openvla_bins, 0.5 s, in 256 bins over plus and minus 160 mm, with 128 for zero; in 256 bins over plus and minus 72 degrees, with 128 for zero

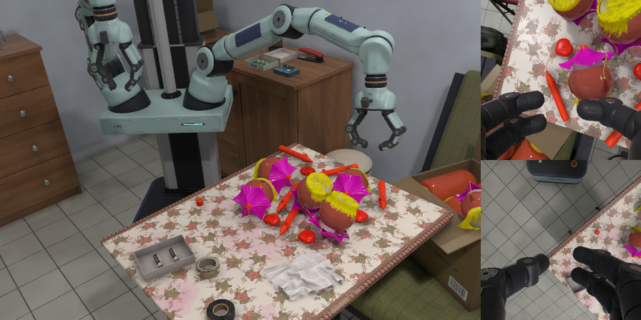R -334 -217 1285, 8 86 50, 99 -2 -13, 28, tips 0 -26 176, 15 25 178, -15 25 178. L 389 -36 1338, 4 97 24, -83 -10 55, 36, tips 0 30 159, 15 -28 160, -15 -28 160. Camera 1562, -8 -86 -50

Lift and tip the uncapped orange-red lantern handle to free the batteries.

128 128 128 128 128 128 48 128 128 128 128 128 128 128 128 128 171 162 164 133 118 119 57 128 129 129 128 129 128 128 128 129
